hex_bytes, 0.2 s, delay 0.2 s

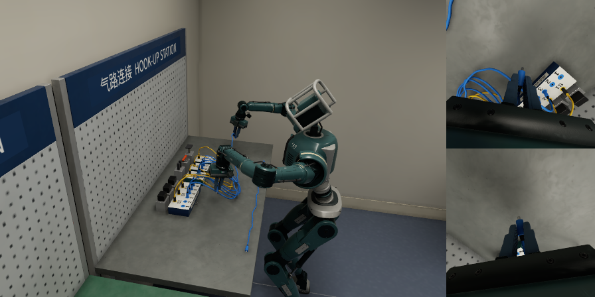R 111 938 2103, -17 98 1, 80 15 -59, 12. L -2 938 1455, -16 99 3, -96 -15 -24, 11. Base. Camera 1101, 1 44 90, 100 -3 0

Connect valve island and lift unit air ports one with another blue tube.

5AA79384680B6718F7FFF78B9AE7F2810686714FFF800800800
